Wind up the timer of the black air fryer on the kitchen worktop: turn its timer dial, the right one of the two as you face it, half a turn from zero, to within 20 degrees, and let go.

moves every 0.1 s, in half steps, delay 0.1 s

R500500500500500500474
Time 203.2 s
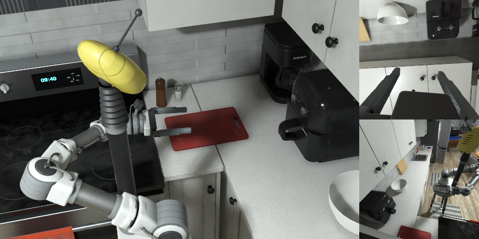C539 R503729529599507516486483597080e409704442

R489492491504502502500
R472478478509502506500
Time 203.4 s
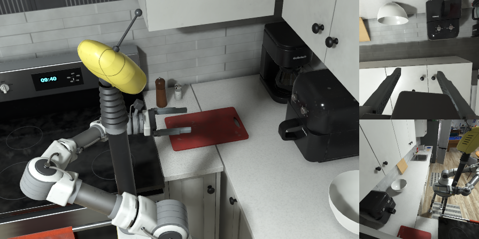C539 R503729529599507516486483597069e409704442

R449462460517504511500
R429450445524506516500
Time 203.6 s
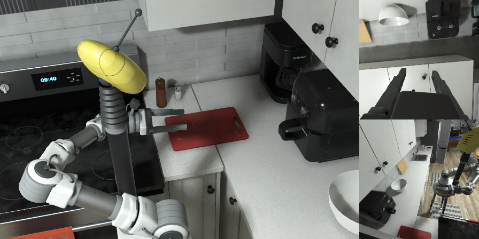C539 R499726526598509515487478597054e410702438

R413442439527506519500
R407442436527504524500
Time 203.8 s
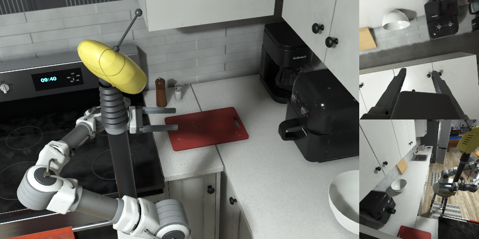C539 R491720520598514514491469595054e412699430

R406446438526502526500e529490419
R402450438525500528500
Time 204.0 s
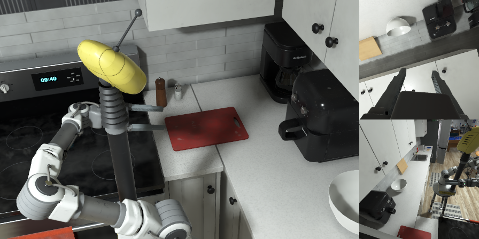C539 R481714513597521515494459591054e416697421

R397454439525498529500
R396458438523496533500
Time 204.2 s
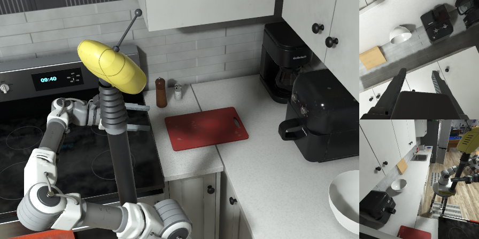C539 R471709507594529518498451587054e419696412

R396460436521492532500
R398462433519488532500e532502444
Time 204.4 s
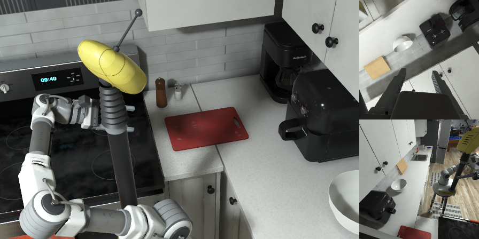C539 R460705501589539523503444583054e422695406

R406460423520486530500
R421460414521482524500
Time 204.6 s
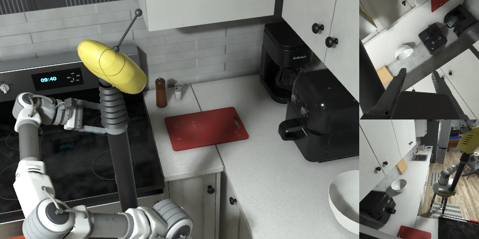C539 R447700492582548533506437577054e428696396

R441458400522480515500
R461458394523482507500
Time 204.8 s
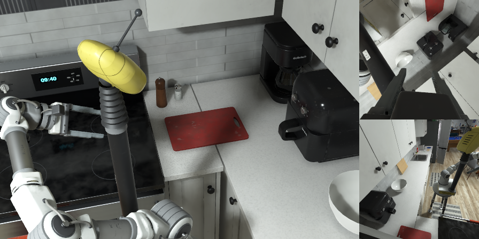C539 R442697484577550540505433574054e430696392

R481464397520484504500
R497474412517488500500e546538435
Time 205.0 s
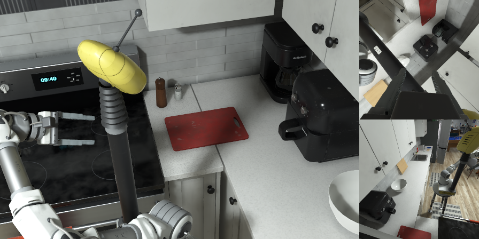C539 R438692473573547550501427568054e436699383

R506482433513492501500e535534452
R505490455507496499500
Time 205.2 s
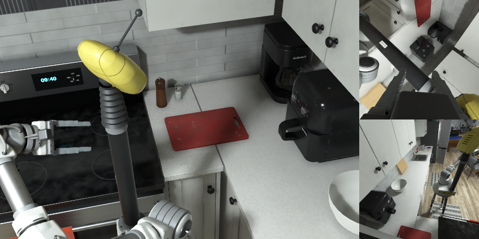C539 R438690464570545555499423564054e442703375

R505496476503498499500
R502498490
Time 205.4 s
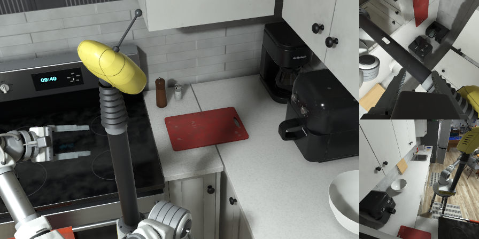C539 R439689460570543557497422562054e444706372

hold
R500500500
